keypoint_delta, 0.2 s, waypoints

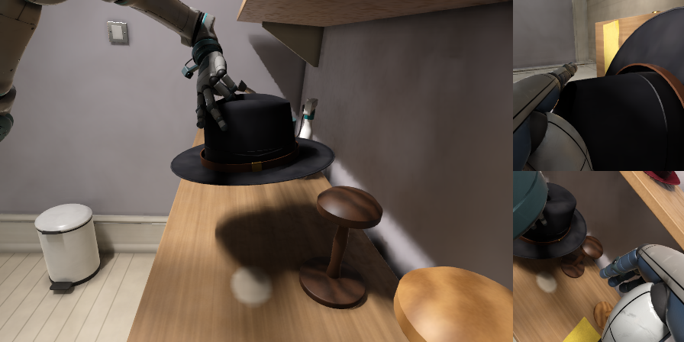R -215 -44 285, 0 100 0, 90 0 43, 93, tips 15 -10 122, 21 103 119, 4 105 123, -13 105 119, -28 101 98. L -35 145 608, 70 71 -10, 27 -12 96, 93, tips 8 1 122, 27 -145 86, 5 -125 117, -8 -26 68, -19 -29 65. Camera 1249, 3 40 92, 100 -8 0

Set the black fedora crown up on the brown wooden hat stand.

R500500500501500500501500500 L529500476501498495504497504t498491500i500500500m499513505r500500501l502500500
